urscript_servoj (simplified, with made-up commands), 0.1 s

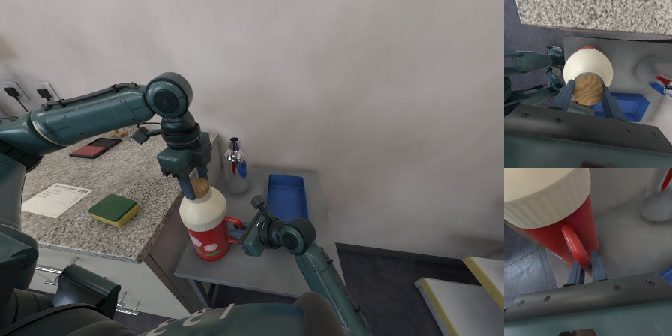R joints 15 -2 -43 107 35 -70 153, 365 160 100, 18 80 -58, 97 -22 -1, 13. L joints 96 64 -78 126 102 -102 -26, 349 242 271, 1 0 -100, 100 0 1, 49. Torso joints 334. Base. Head 18 38. Camera 111 27 555, 75 24 -62, 31 -95 0
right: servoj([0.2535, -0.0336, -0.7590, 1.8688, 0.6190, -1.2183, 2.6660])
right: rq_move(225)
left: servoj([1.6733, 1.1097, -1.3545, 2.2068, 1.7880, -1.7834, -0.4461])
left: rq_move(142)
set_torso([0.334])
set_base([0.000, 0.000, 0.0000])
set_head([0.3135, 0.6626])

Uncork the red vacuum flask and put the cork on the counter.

right: servoj([0.2531, -0.0334, -0.7583, 1.8694, 0.6203, -1.2194, 2.6667])
right: rq_move(254)
left: servoj([1.6836, 1.1055, -1.3461, 2.2014, 1.8015, -1.7955, -0.4438])
left: rq_move(174)
set_base([0.000, 0.000, 0.0001])
